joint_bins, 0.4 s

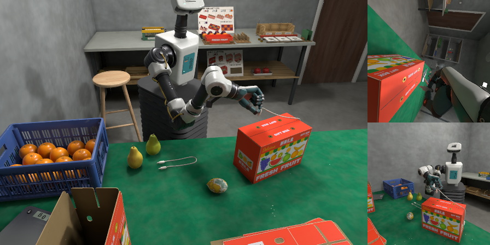R joints 54 13 109 59 -96 -87, 634 -150 277, 83 17 -53, -20 98 0, 0, tips 17 37 106, 19 58 108, 6 45 63, -10 43 56, -22 41 51. Torso joints 229. Base. Camera 1006 -974 781, -58 60 -55, 72 70 0

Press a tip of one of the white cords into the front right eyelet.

128 128 127 128 128 128 0 128 128 128 128 128 128 128 128 128 128 128 128 128 128 128 128 128 128 128
